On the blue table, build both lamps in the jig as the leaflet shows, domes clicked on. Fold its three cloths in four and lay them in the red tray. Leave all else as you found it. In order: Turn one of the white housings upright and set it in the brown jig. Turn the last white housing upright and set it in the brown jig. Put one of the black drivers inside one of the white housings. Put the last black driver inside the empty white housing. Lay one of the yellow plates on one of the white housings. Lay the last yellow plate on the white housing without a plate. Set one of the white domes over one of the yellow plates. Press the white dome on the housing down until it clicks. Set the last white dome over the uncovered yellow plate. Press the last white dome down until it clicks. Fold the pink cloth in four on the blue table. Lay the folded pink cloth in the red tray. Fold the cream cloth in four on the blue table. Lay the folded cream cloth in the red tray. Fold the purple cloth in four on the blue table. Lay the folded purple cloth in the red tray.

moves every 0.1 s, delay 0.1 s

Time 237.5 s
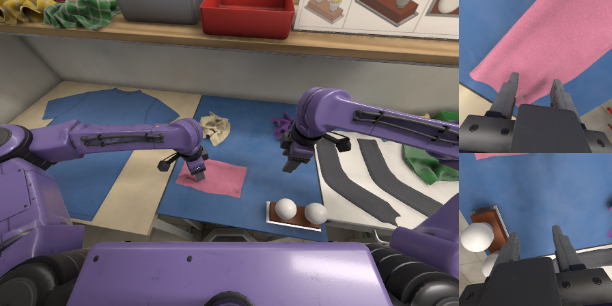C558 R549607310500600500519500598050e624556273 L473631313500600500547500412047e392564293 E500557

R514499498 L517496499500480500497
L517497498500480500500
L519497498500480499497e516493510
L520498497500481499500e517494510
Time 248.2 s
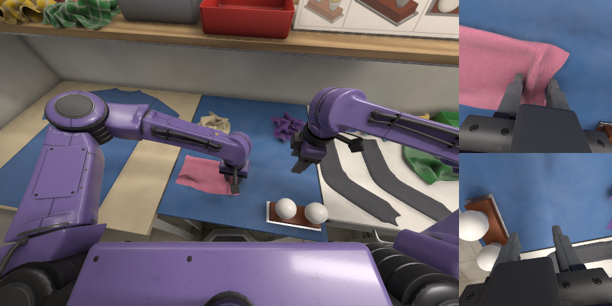C558 R553606309500600500519500598050e626557270 L504640310499600501598501481034e425557308 E500557

L495504500
Le498506501
hold
hold
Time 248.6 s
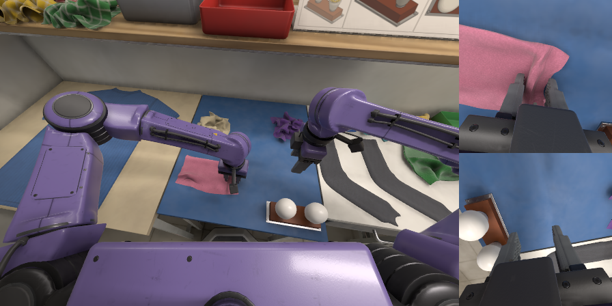C558 R553607309500600500519500598050e626557270 L503640310499600501598501481034e424559308 E500557

hold
hold
L497504500499500501494
L495504501
L494504501500500501494
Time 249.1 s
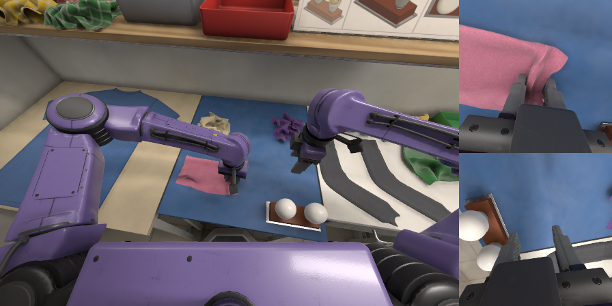C558 R553607309500600500519500598050e626558270 L503641310499600500598501480028e424559308 E500557

L494504501
L495504501500499501494
L494504501
L495504501499500500495
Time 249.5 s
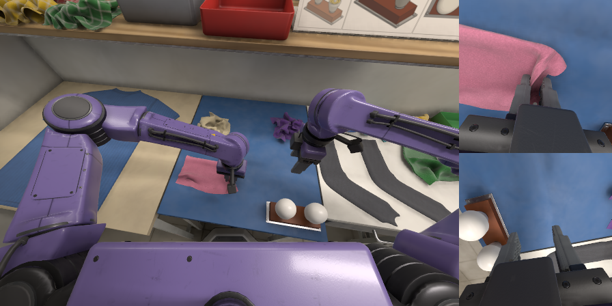C558 R553607309500600500519500598050e626558270 L502641310499600501598502481018e423559308 E500557

L494504501
L494504501500500500495
L493503501
L495503501500500501497
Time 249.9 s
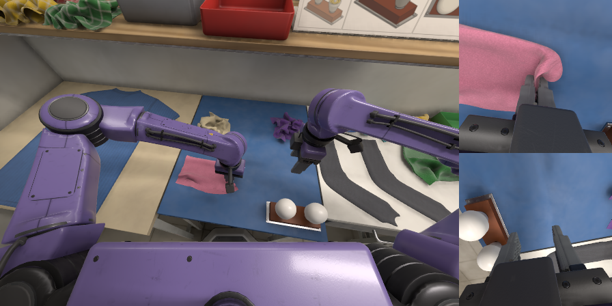C558 R553607309500600500519500598050e626558270 L500641310499600501598501481008e421559307 E500557

hold
L498503500500500501497
hold
hold
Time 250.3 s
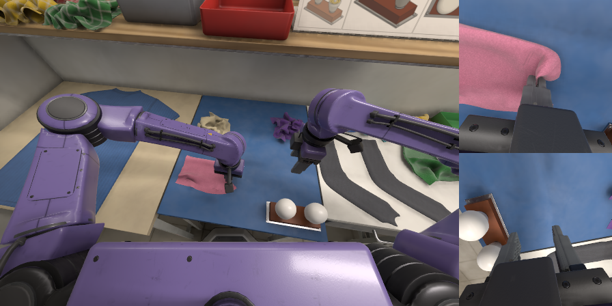C558 R553607309500600500519500598050e626558270 L500641310499600501598502481003e421558307 E500557

L498503500500500500505
hold
hold
hold
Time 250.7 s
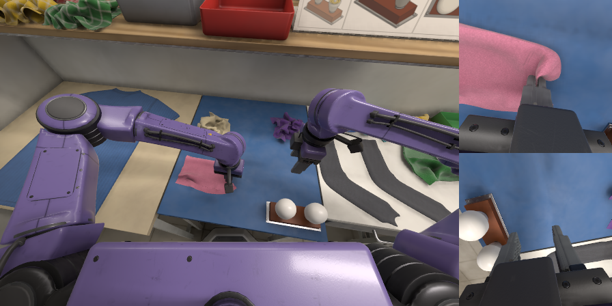C558 R553607309500600500519500598050e626558270 L500641310499600501598501481003e421558307 E500557

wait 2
L498500500499500500500
L497496500499500499500
L496490501499500497500
L495484501499500495500
L492480502499500493500e474500491
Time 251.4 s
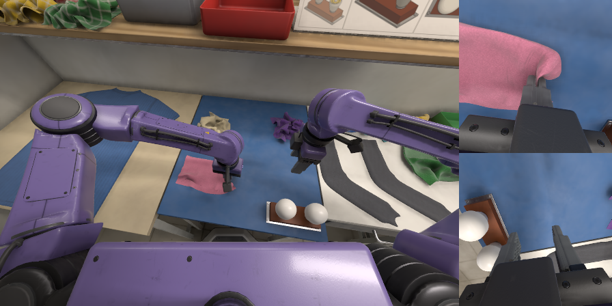C558 R553607309500600500519500598050e626558269 L499639310501600500598499481003e419558306 E500557

L489478502498500491500
L486478503498500490500
L485480503498500490500
L484484503498500491500
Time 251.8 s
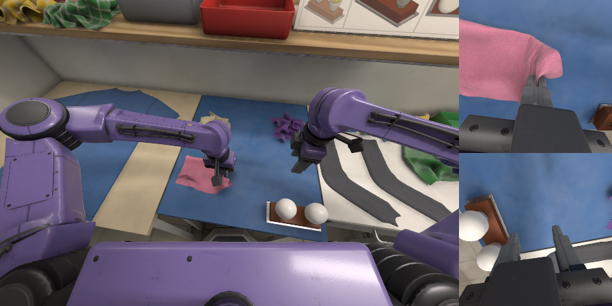C558 R553606309500600500519500598050e626557269 L494630311513599498597487481003e406557301 E500557

L483488503498500491500
L481491503498500490500
L481492504498500490500
L482492503498500491500e472513479
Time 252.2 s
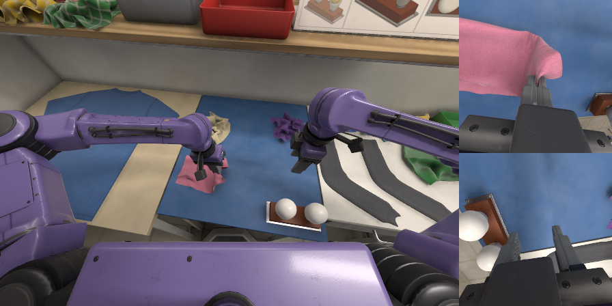C558 R553606309500600500519500598050e626557270 L488626312525597496595475482003e394560294 E500557

L485493503498500492500
L488495502498500494500
L491496502499500496500
hold
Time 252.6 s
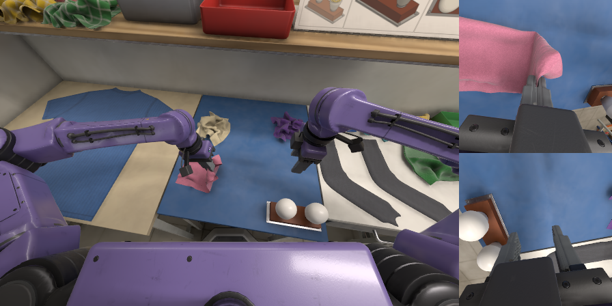C558 R553606309500600500519500598050e626557270 L484624313532594494593467482003e388563289 E500557

L498499501500500499500
hold
hold
hold
